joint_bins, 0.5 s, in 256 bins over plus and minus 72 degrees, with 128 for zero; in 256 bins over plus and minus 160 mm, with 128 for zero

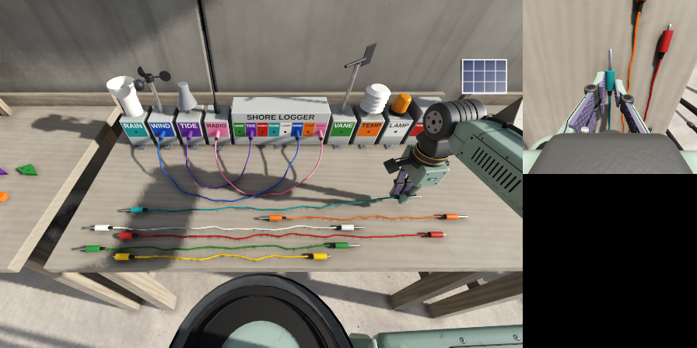R joints 96 101 -93 103 95 -85 94, 583 -374 54, 0 -9 -100, -100 -4 0, 13. Torso joints 621. Base. Head 0 50. Camera 233 0 565, 64 0 -77, 0 -100 0

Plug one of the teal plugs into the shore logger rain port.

121 132 136 137 133 125 110 1 127 128 128 128 128 128
